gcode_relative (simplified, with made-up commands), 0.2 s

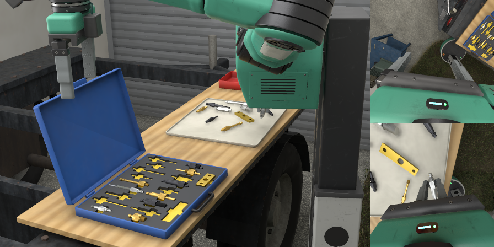R 90 -623 70, -2 -4 -100, -100 9 1, 22. L 388 558 551, 0 0 -100, 0 -100 0, 110. Base. Camera 64 1437 827, 15 -92 -37, -99 -15 -4

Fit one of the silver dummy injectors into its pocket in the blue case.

T1 G91 G1 X21.7 Y38.1 Z6.5 A0.3 B-0.3 C-5.8 S0.0
T2 G91 G1 X-0.3 Y0.4 Z-0.1
